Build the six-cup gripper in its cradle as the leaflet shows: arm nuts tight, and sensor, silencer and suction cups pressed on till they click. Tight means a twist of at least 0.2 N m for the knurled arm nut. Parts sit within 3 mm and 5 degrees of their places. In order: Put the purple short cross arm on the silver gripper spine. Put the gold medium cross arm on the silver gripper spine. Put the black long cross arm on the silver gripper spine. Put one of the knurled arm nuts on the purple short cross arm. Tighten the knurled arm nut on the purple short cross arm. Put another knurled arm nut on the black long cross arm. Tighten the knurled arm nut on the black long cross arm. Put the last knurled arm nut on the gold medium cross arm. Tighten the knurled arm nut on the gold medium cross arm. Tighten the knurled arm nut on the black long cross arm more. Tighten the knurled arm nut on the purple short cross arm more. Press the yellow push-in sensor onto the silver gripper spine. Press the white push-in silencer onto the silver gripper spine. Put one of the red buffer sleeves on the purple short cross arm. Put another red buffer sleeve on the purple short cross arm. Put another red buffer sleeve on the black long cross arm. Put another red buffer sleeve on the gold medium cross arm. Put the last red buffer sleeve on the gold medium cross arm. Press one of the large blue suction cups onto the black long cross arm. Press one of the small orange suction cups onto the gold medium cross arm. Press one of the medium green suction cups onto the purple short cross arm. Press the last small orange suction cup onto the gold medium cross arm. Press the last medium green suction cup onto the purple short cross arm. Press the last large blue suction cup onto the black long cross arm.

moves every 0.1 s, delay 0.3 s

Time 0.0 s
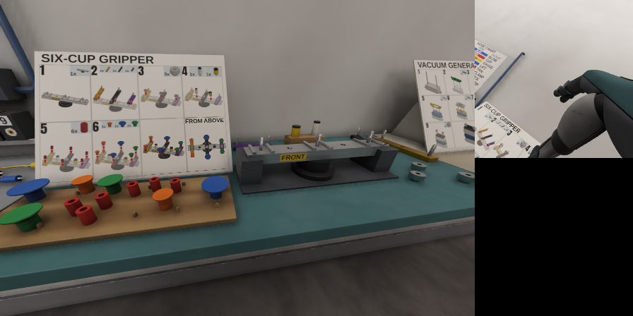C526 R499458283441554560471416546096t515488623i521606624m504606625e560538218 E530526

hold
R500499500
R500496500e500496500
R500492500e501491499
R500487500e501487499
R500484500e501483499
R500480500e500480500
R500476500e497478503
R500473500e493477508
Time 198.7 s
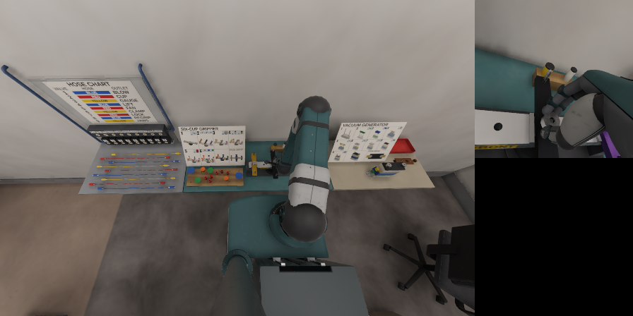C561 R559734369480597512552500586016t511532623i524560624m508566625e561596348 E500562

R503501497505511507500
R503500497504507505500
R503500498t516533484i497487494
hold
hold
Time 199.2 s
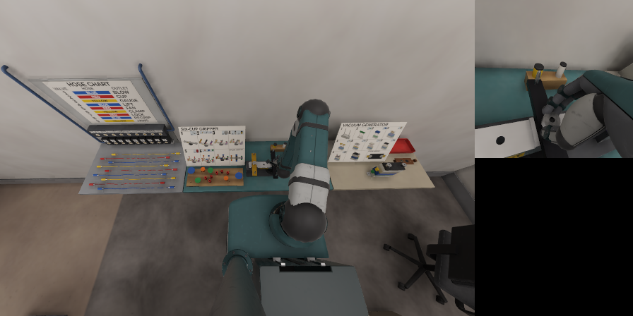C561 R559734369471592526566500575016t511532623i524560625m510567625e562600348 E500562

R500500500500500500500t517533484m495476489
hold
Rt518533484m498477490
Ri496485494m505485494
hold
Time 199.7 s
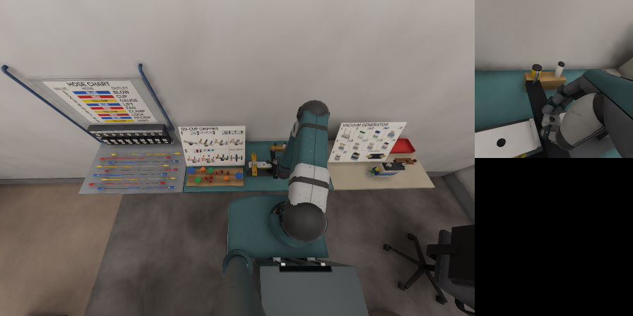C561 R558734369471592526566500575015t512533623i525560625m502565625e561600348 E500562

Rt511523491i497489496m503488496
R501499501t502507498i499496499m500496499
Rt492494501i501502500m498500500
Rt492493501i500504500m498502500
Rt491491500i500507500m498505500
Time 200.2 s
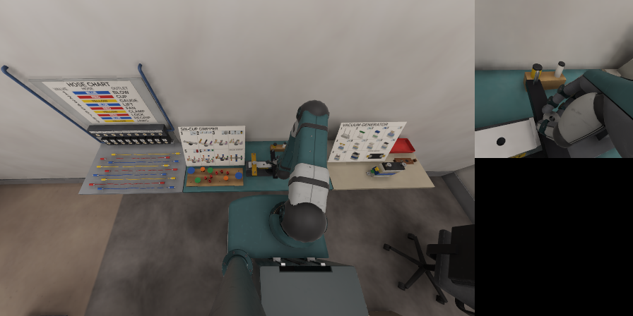C561 R559734369471592526566499575010t525537622i525560625m502564624e561600348 E500562

Rt493488500i500511500m501511500
Rt495489500i499511500m503508501
Rt500495501i499505500m505502501
hold
Rm503498500
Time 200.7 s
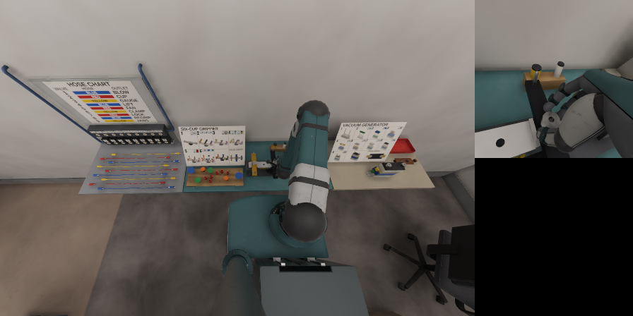C561 R559734369471592527567500574033t514523623i525570625m501572624e561600348 E500562

Rt501501500m502500500
hold
R500500500500499499500
R501500500499496497500
R501500500498493494500
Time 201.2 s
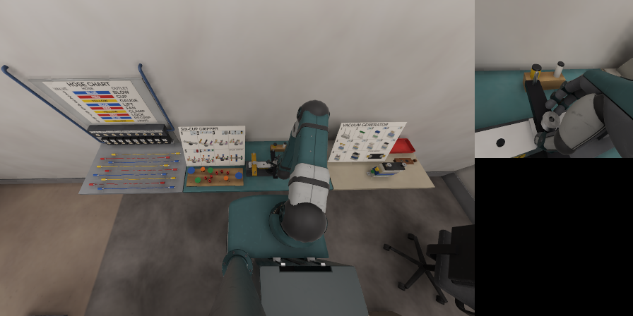C561 R559734369471592527567500574037t515521624i524573625m506572625e561600348 E500562

R500499500498489491500
R499499500497487489500
R498500500497486488500
R498500501497485488500
R498499501497485488500
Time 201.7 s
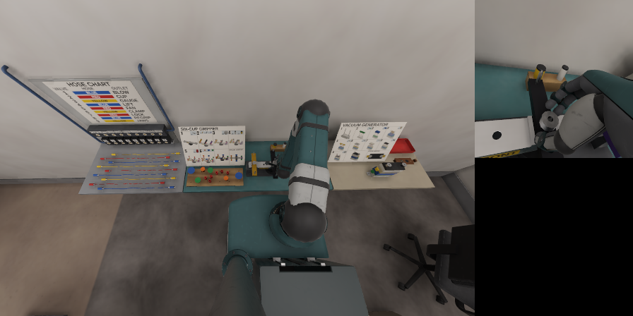C561 R559734369480596519554495584037t515521624i524573625m506573625e561599348 E500562

R498499501498486488500
R498500501498486488500
R498500501497486488500
R498500500497485488500
R498500500497485488500
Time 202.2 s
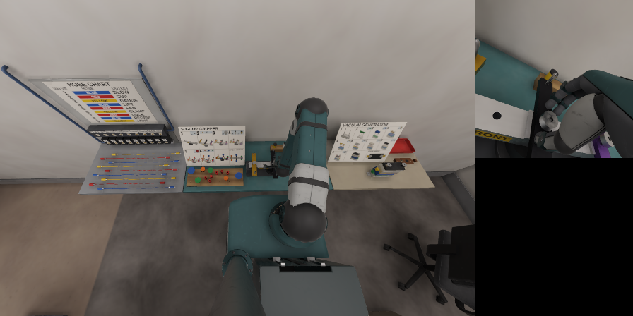C561 R559734369498599512528489596037t515521624i524573625m506573625e559598348 E500562

R498501500498486488500
R498501500498486488500
R498500499498485488500
R498500500498485488500
R498501500498486488500
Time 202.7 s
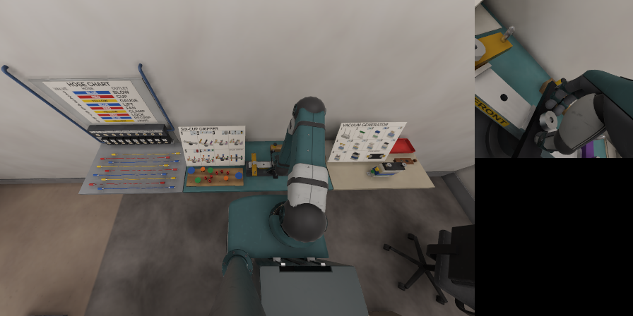C561 R559734369518598509498491600037t515521624i524573625m506573625e556597349 E500562

R498501499498486489500
R498500499498488490500
R499500499499491492500
R499500500499495496500
hold
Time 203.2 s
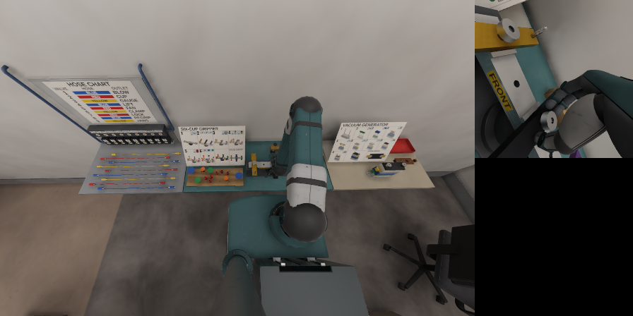C561 R559734368536592513471498596037t515521624i524573625m506573625e554597349 E500562

hold
Rm500499500
Rt500504500i500496500m500495500
hold
Rt500504500m500495500
Rt500504500i500496500m500495500
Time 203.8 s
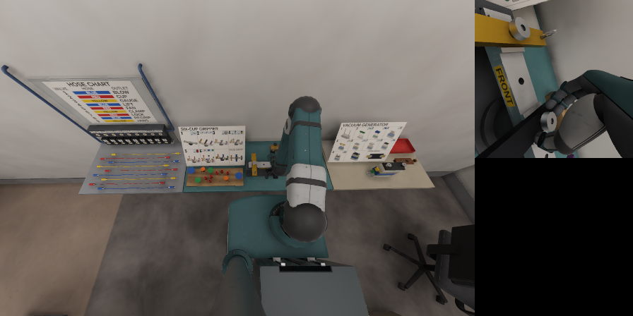C561 R558734369539591514467500594035t515522624i524572625m506571625e553597349 E500562

Rm500495500
Rt500504500i500497500m500501500
R501500500t500504500i500496500m500501499
Rt500504500
R500500500t500499500i500496500
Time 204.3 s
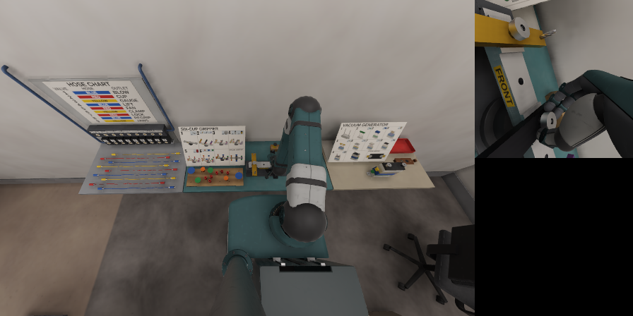C561 R558734369539591514467500594024t515527624i524566625m506566626e553597349 E500562

Rt501507498i499497499m500497499
Rt502521493i498491497m499490497
Rt504533486i497486495m499485494
Rt504534484i497484494m499484493
Rm500484493
Rt504533485i498484494m500483493
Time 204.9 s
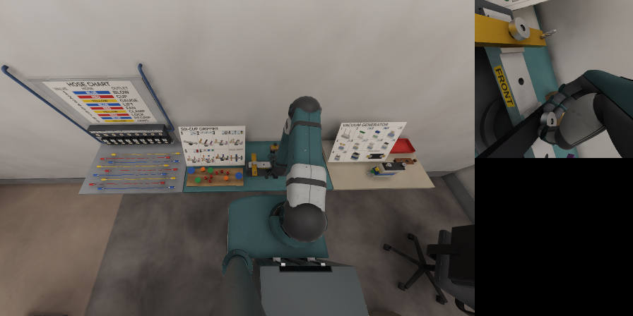C561 R558734369539591513467500594017t515532623i524563625m506565624e553597349 E500562

hold
R501499501500503502500
R502499501498507506500
R502499502497509508500
R502499502498510508500
R502499501499511508500
R502499501499511508500
